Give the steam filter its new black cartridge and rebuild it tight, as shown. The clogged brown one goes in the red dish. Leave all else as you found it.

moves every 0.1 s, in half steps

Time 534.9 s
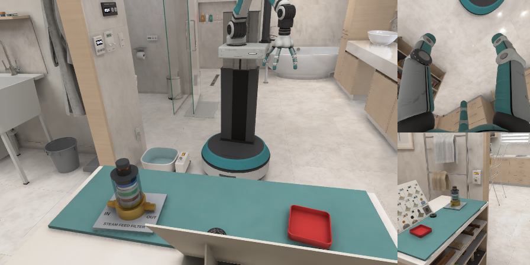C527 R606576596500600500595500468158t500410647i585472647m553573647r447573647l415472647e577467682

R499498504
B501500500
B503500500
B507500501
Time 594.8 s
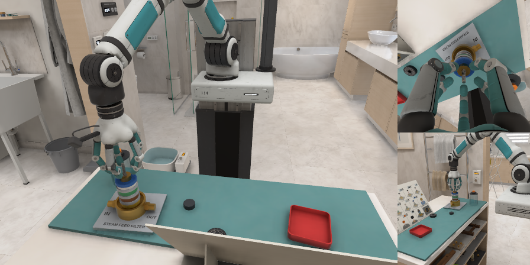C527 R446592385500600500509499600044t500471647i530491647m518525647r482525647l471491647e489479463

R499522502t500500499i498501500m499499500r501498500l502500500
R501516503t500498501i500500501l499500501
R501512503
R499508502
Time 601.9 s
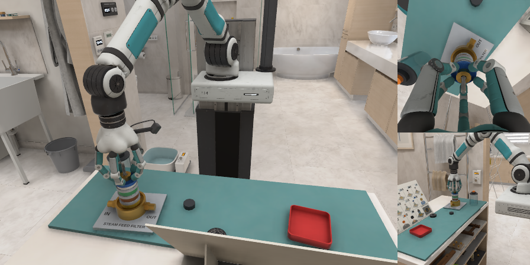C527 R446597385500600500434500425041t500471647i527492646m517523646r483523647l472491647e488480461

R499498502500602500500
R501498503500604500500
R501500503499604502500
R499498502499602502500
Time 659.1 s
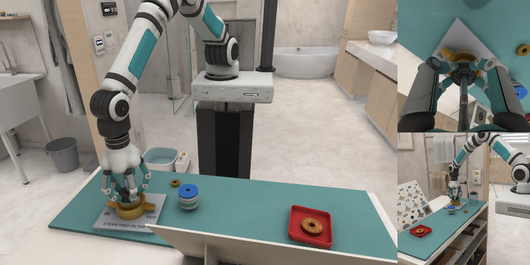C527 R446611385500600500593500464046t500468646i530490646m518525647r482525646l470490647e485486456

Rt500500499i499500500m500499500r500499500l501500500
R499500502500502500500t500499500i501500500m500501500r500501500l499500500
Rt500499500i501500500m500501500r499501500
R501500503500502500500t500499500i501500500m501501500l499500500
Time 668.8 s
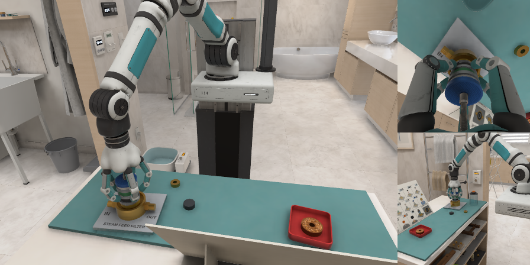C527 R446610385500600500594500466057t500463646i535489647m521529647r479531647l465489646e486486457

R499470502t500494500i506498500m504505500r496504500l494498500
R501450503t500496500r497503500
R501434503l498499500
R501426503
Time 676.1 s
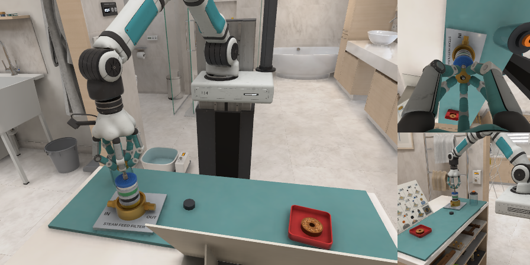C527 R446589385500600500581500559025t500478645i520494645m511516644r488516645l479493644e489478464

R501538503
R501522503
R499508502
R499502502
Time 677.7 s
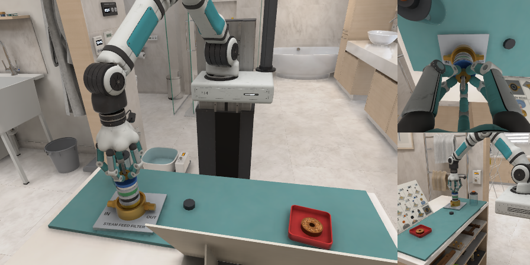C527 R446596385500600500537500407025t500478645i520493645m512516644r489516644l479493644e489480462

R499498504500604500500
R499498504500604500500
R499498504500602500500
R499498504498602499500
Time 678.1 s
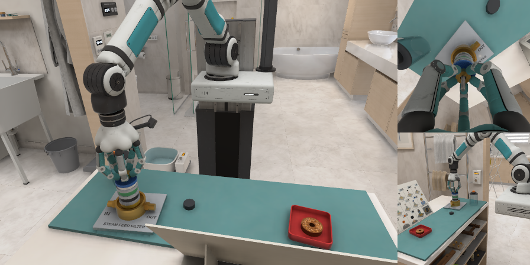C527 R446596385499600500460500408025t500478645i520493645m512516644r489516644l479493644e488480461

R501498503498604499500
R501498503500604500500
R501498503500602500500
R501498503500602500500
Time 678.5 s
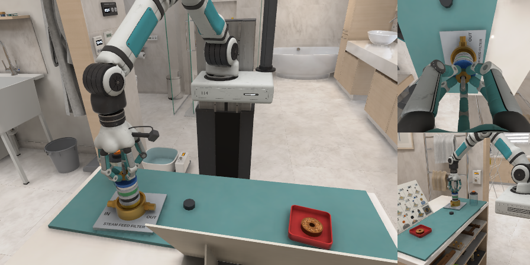C527 R445596385499600500407500465025t500478645i520493645m512516644r489517644l479493644e488480461

R501498503498604499500
R501498503498604499500
R501498503500604500500
R501498503500604500500
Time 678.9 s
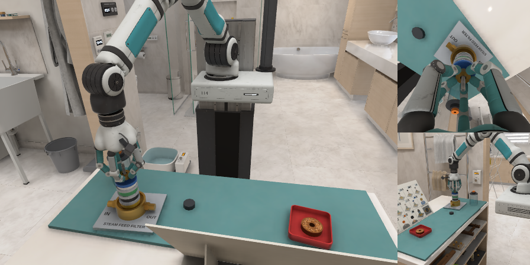C527 R445596385500600500410500543025t500478645i520493645m512516644r489517644l479493644e488480461

R501498503500602500500
R501498503500602500500
R501498503500604500500
R501498503499604502500
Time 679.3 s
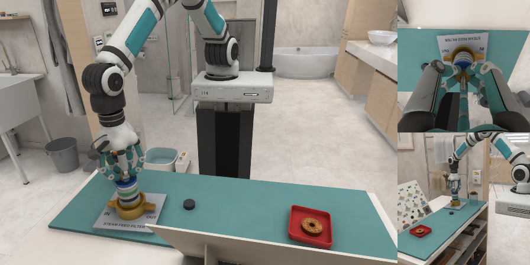C527 R445596386500600500467500594025t500478645i520493645m512515644r489516644l479493644e488480461

R502498501499602502500t500509495m490488491r507484490
R500498500500572500500
R500498500500528500500
hold
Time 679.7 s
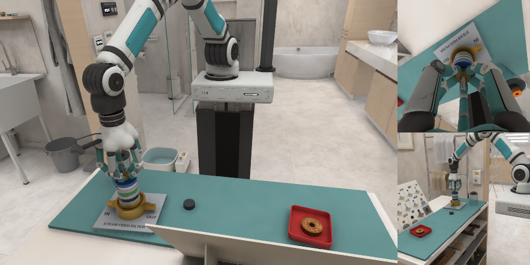C527 R446596386500600500509500600025t500478644i520493645m512516644r488516644l479493644e488480461

hold
Rt500506497i489503495m493492495r505490494l511504494
Rt500501500i497501499m498498499r501497499l503501499
Rt500499500i501500500m500501500r499500500l499500500
R499498502500496500500
Rt500499500m500500499r500500499
R499498502500490500500t500499500i501499500m501500500l499500500
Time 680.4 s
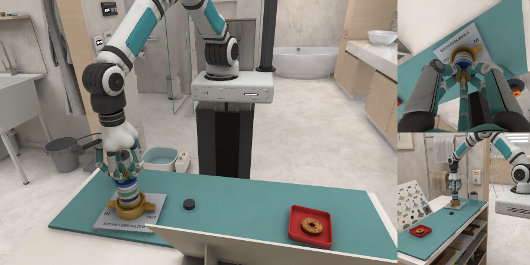C527 R445596386500600501507499600029t500476645i522493645m512518645r487518645l477493645e488480461

R499498502500454500500t500499500m501500500r499500500
R501498503498416499500
R502498501498400499500t500501500
R499498502500398500500t500501500m500500499
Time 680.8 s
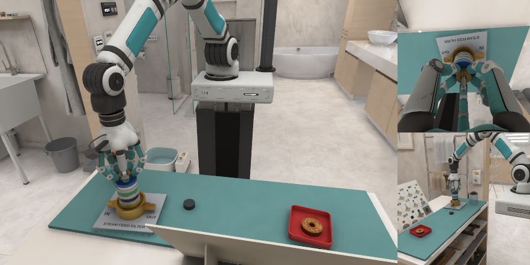C527 R446596385500600500455500589031t500475645i523493645m513518645r486518645l477493645e488480462

R499500502500396500500
R502498501500396500500
R501498503500398500500
R501498503500398500500
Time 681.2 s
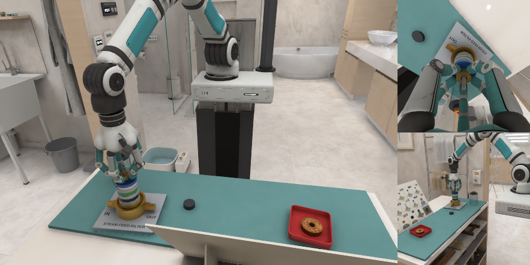C527 R446596385500600500405500530031t500476645i523493645m514519644r486518645l477493645e488480461

R499498502500398500500
R499498502500396500500
R501498503500396500500m500499500
R501498503500398500500
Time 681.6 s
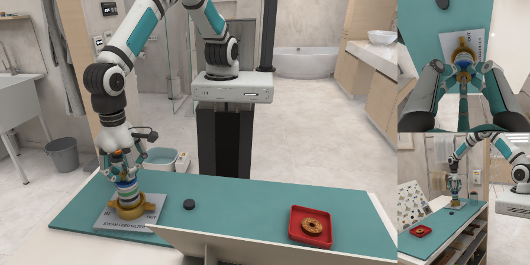C527 R446596385500600500412500453031t500476645i523492645m514519644r486518645l477493645e488480462

R499498502500398500500r501500499
R499498502500396500500
R501498503500396500500
R501498503500398500500
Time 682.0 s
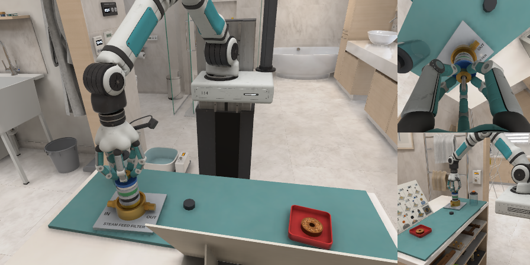C527 R446596385500600500472500404030t500476645i523492645m514519644r486518644l477493645e488480462

R501500503500398500500
R499500502500398500500
R499498502500398500500
R501498503500396500500
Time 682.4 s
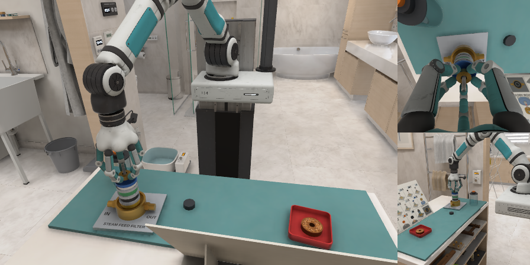C527 R446596385500600500549500413031t500476645i523492645m514518644r486519644l477493645e488480462

R501498503500396500500m499499500
R499498502500398500500
R499498502500398500500
R499498502500396500500
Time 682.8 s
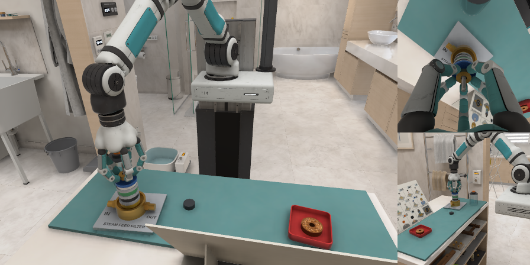C527 R446596385501600500596499474030t500476645i523492645m513519645r486519644l477493645e488480461

R499498502500396500500
R499498502500398500500m500499499
R499498502500400500500
R501498503498428499500
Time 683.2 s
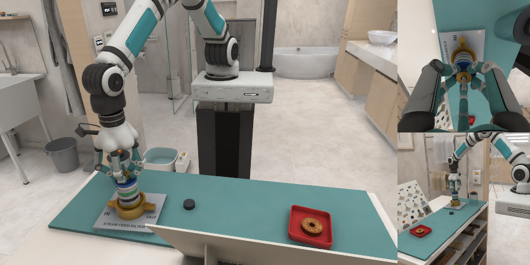C527 R446596385500600501587499550031t500476645i523492645m513519644r486519644l477493645e488480461

R501498503498470499500
Rm500498500
hold
R499498502t500497502i502499502m503503502r497504503l497499502
Rt500500502i499501502m503504502r500501503l501500502
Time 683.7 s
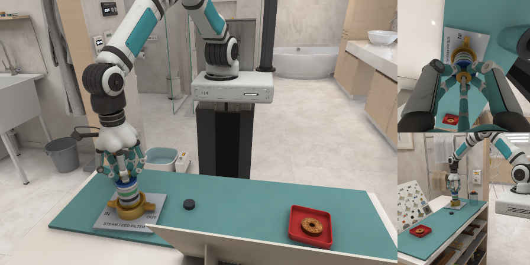C527 R446596385501600500579499561032t500475645i523492646m514519645r486519645l476493645e488480461

R499498502499502502500t500502501i497501501r501499502l502500501
Rt500505500i495502500r503496500l505501500
R501498503500502500500t500505500i495501500r503495500l505502500
Rt500503498i494502497m496495498r503495497l505502497
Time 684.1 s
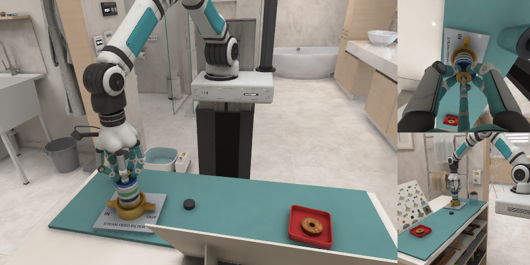C527 R446596385500600500580500560032t500478647i521493648m516522646r487518647l478493647e488480461

R501498503500502500500t500507496i487504493m492490495r507490494l511504494
R501498503500502500500t500512493i481506488m489485491r511485489l517505489
R501498503500504500500t500511494i482506489l516505491
R499496502500534500500t500511494m492489493l516504491
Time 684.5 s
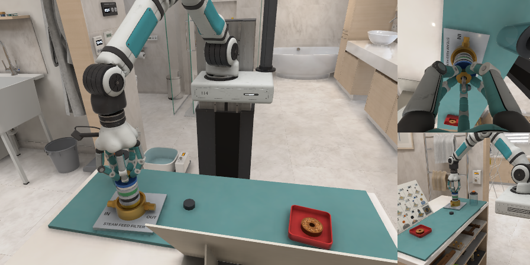C527 R446596385500600500581500558026t500479645i519493646m512517644r488517646l480494646e488480461

R499496502500574500500i482507489l517504491
R501496503500598500500t500511494m492489493r510485490
R501496503500604500500t500512494i481508488m491488492r510484489l518504490
R501496503500602500500
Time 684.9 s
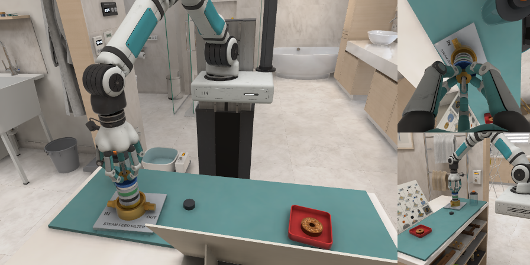C527 R446596385500600500600500495026t500479645i519493646m512517644r488517646l480494646e488480461

R501496503500602500500l519504490
R501496503500604500500m492487492
R501496503500604500500
R499496502500604500500
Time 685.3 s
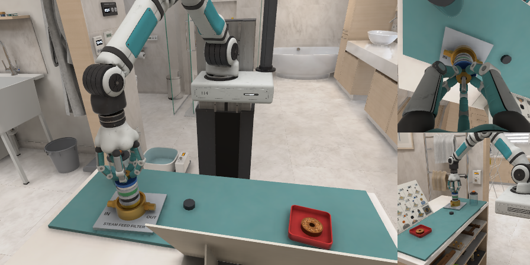C527 R446596385500600500566500425026t500479645i519493646m512517644r488517646l480494646e488480461

R499496502500602500500
R501496503500602500500
R501496503499604502500
R501496503499604502500
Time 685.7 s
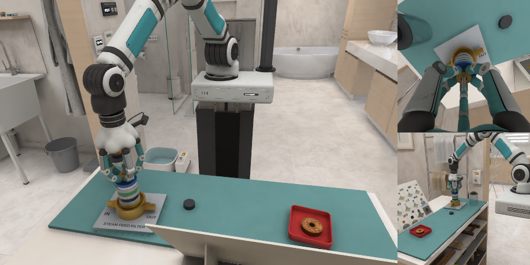C527 R446596385500600500493500400026t500479645i519493646m512517644r488517646l480494646e488480461

R499496502498602499500
R499496502498602499500
R499496502500604500500
R499496502500604500500
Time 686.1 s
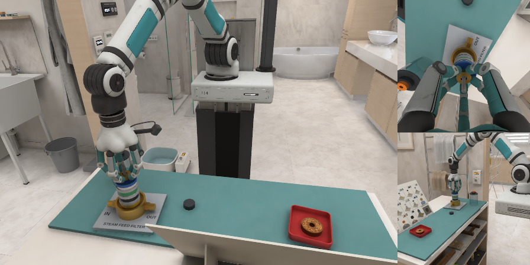C527 R446596385500600500424500435026t500479645i520493646m513517644r488517646l480494646e488480461

R499496502500604500500r510484489l519503489
R499496502500604500500
R499496502500602500500
R499496502499602502500
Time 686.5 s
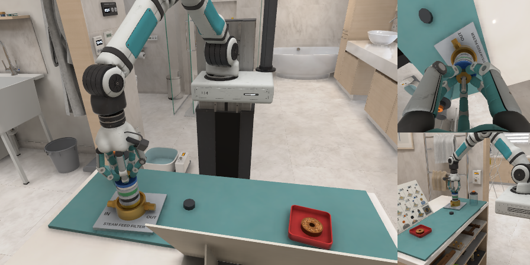C527 R446596385500600501400500509026t500479646i520493646m513517644r488517646l480493646e488480461

R499496502499604502500
R499496502500604500500
R499496502500602500500
R499496502499602502500
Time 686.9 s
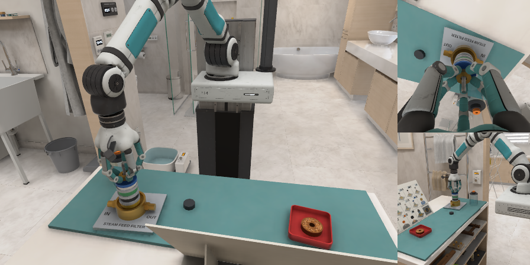C527 R446597385500600501437500577026t500479646i520493646m512517644r488517646l480493646e488480461

R499496502499604502500
R499496502500604500500
R499496502500582500500
R499496502500542500500
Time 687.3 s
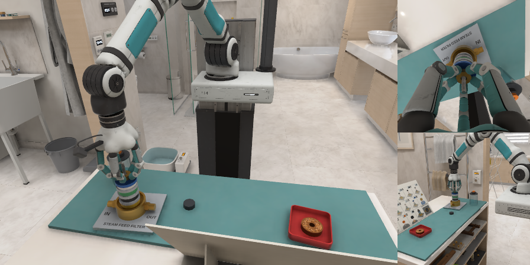C527 R446597385500600500505500600026t500479645i519493646m512517644r488517646l480493646e488480461

hold
Rm493487493r510484490
hold
Rt500507497i489505494m496492496r505491495l511502495
R499496502500498500500t500501500i499500500m499499500r501499500l501500500
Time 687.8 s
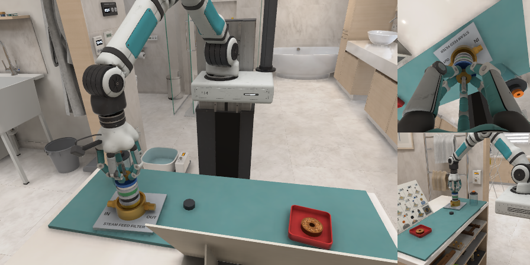C527 R446597385500600500510500600026t500479646i520493646m513517645r488517646l480493646e488480461

Rt500499500i501500500m500501500r500501500l499500500
R501496503500498500500
Rt500499499i500500499m501500499r500500499l500500499
R501498503500498500500i501500499m501500499r500500499l500499499
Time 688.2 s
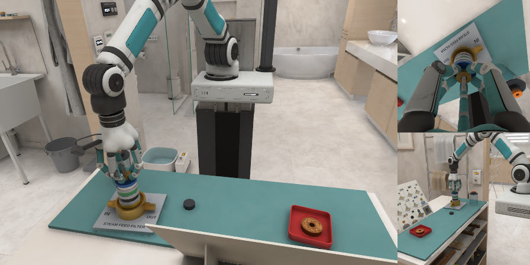C527 R446596385500600500508500600030t500477646i522493647m513519645r487519646l478493646e488480461

R499498502500478500500t500496499i504499499m503503499r498503499l496498499
R499498502500438500500t500496500i504498500r497503500
R501498503500410500500t500497500i503499500m501502500r498502500l497499500
R501498503500402500500t500498501i503499501m501501502r498502501l498500501
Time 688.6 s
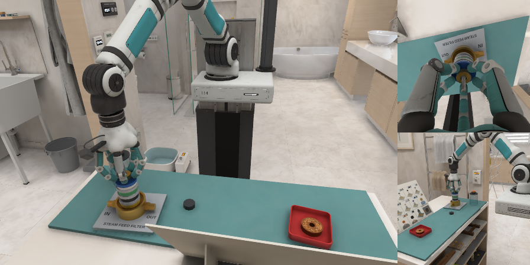C527 R446596385500600501467499595037t500473645i525491646m516522644r484521646l475491645e488480461

R501498503500400500500m501501502
R499498502500398500500t500498501r499502501l498500501
R499498502500400500500i501500500
R499498502500400500500
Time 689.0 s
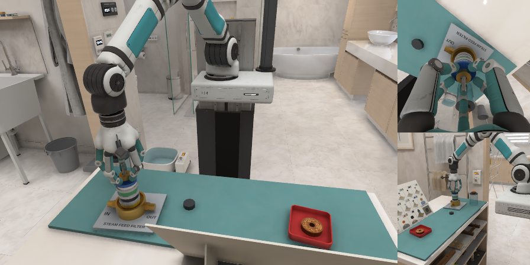C527 R446596385499600500411499545040t500472646i527491647m517523646r483523647l473491646e488480461

R501498503501400498500m500501501
R501498503501400498500
R499500504500400500500
R499498504498398499500
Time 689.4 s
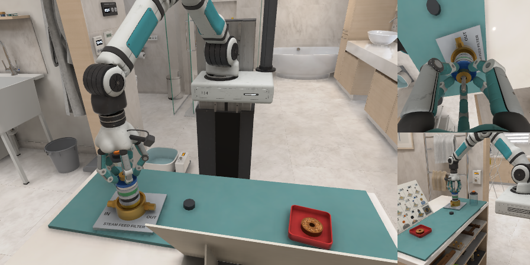C527 R446596385500600500402500479041t500471646i527491647m517524647r483523647l473491646e488480461

R499498502500398500500
R499498502500400500500
R502498501500400500500
R501498503500400500500
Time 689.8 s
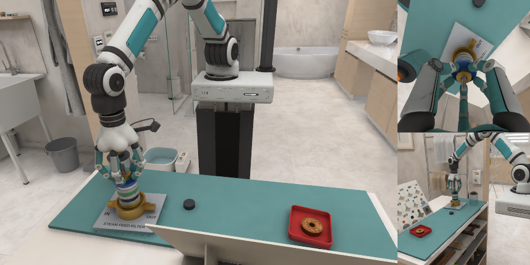C527 R446596385500600500454500411041t500471646i527491647m517524647r483523647l473491646e488480461

R501498503500400500500
R499498502500400500500
R499498502500400500500
R499500502500400500500
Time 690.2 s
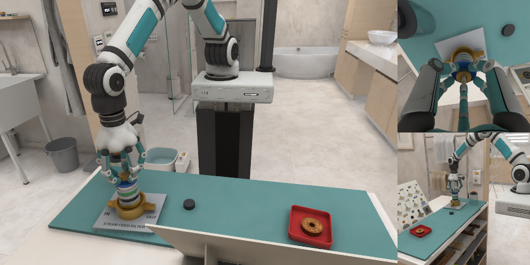C527 R446596385500600500529500404041t500471646i527491647m517524647r483523647l473491646e488480461

R501498503500400500500
R501498503500400500500
R499498502500398500500
R499498502500398500500
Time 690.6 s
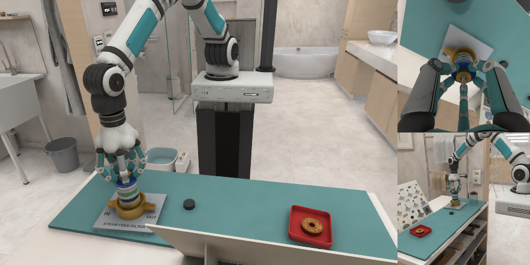C527 R446596385500600500588500453041t500471646i527491647m517524647r483523647l473491646e488480461

R499498502500400500500
R501498503500400500500
R501498503500400500500
R501498503500400500500
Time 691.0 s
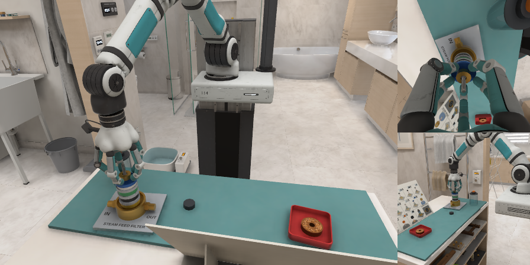C527 R446596385500600500596500528041t500471646i527491647m517524647r483523647l473491646e488480461

R499498502500420500500
R499498502498460499500
hold
hold
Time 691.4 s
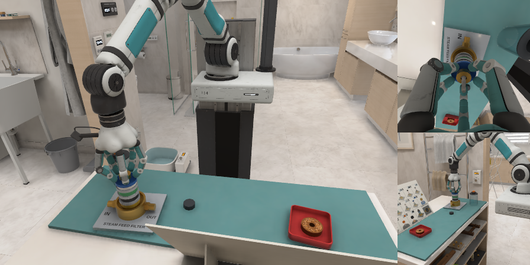C527 R446596385500600500579500561041t500471646i527491647m517524647r483523647l473491646e488480461

Rt500501500i499500500m499498500r501498500l501500500
Rt500504500i496502500m497495500r503496500l504501500
R501498503500502500500t500508500i495502500r503495500l507502500
Rt500505500i495502500m497495500r503495500l504502500
